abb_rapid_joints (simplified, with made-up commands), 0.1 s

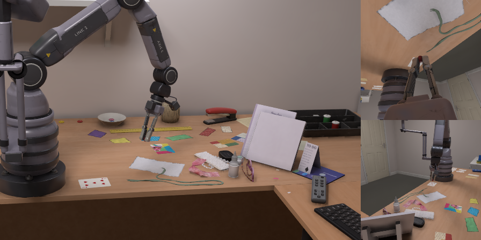R joints -14 50 108 -13 45 -21, 350 55 117, -32 -25 -91, 72 -69 -7, 7. Camera 66 -1679 772, 21 92 -32, 98 -20 5
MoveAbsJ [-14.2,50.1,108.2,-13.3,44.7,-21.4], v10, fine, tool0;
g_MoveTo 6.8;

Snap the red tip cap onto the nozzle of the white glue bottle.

MoveAbsJ [-13.3,51.6,100.1,-18.9,47.6,-32.4], v400, fine, tool0;
g_MoveTo 0.0;
